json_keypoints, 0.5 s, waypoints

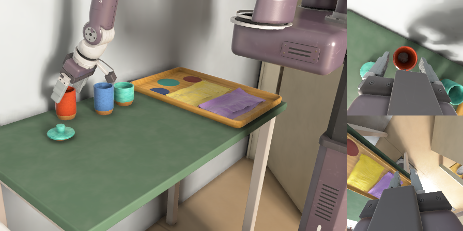R 304 -373 172, 1 0 -100, -60 -80 0, 30. L 569 330 81, 50 13 -86, 27 -96 0, 83. Base. Camera -287 925 480, 55 -72 -41, -77 -63 6
{"right": {"points": [303.8, -372.7, 291.7, 319.3, -352.7, 171.8, 289.5, -392.7, 171.6]}, "left": {"points": [508.6, 313.7, 184.0, 582.3, 280.1, 81.6, 554.9, 379.6, 81.2]}, "base": [0.0, 0.0, 0.000]}

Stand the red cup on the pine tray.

{"right": {"points": [303.3, -372.1, 291.8, 318.7, -352.2, 171.9, 289.2, -392.4, 171.8]}, "left": {"points": [525.4, 318.4, 153.8, 599.6, 285.0, 51.6, 572.2, 384.5, 51.3]}, "base": [-0.3, -0.1, 0.000]}
